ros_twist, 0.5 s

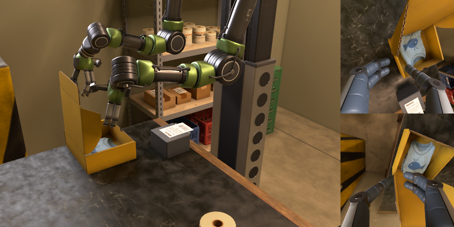R 531 -238 1062, 25 16 -96, -36 93 7, 28, tips 0 -23 146, 12 22 147, -12 22 147. L 544 39 1061, 17 -27 -95, -46 -87 16, 32, tips 0 25 146, 12 -24 147, -12 -24 147. Base. Camera 990 1053 1612, -51 -74 -44, -82 57 0

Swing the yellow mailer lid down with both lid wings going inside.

right_twist: {linear: {x: 0.072, y: 0.018, z: 0.010}, angular: {x: -0.04, y: 0.06, z: 0.07}}
right_gripper: {position: 0.030}
right_thumb: {thumb_x: 0.000, thumb_y: 0.000, thumb_z: 0.000}
right_index: {index_x: 0.000, index_y: -0.003, index_z: 0.000}
right_middle: {middle_x: 0.000, middle_y: -0.003, middle_z: 0.000}
left_twist: {linear: {x: 0.071, y: -0.027, z: 0.012}, angular: {x: 0.07, y: 0.10, z: -0.10}}
left_gripper: {position: 0.026}
left_thumb: {thumb_x: 0.000, thumb_y: -0.008, thumb_z: -0.002}
left_index: {index_x: 0.000, index_y: 0.006, index_z: -0.002}
left_middle: {middle_x: 0.000, middle_y: 0.010, middle_z: -0.001}
cmd_vel: {linear: {x: 0.000, y: 0.000}, angular: {z: 0.000}}
